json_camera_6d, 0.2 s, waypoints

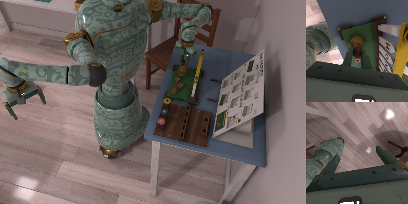R -500 26 1028, -3 65 76, -74 50 -45, 110. L 176 -229 1436, -3 65 76, 76 51 -41, 24. Base. Camera 1038, 3 -65 -76
{"right": {"position": [-0.500, 0.026, 1.028], "rotation": [0.674, 0.573, -0.467, -0.739, 0.500, -0.452], "gripper": 0.110}, "left": {"position": [0.176, -0.229, 1.436], "rotation": [0.653, -0.559, 0.510, 0.756, 0.509, -0.410], "gripper": 0.024}, "base": [0.000, 0.000, 0.000]}

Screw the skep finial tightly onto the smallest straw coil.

{"right": {"position": [-0.500, 0.027, 1.028], "rotation": [0.674, 0.573, -0.467, -0.739, 0.500, -0.452], "gripper": 0.110}, "left": {"position": [0.177, -0.228, 1.436], "rotation": [0.775, -0.462, 0.431, 0.631, 0.600, -0.491], "gripper": 0.035}, "base": [0.000, 0.000, 0.000]}
